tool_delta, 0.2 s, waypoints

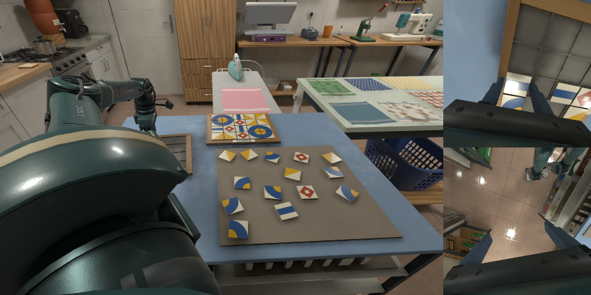R 437 166 -239, 0 100 0, -58 0 82, 110. L -272 467 657, -1 100 -1, 13 -1 -99, 54. Base. Head 55 38. Camera 1407, 0 61 79, 100 0 0

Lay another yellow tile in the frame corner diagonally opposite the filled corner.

L503500492500500500506 B500500500 E500500
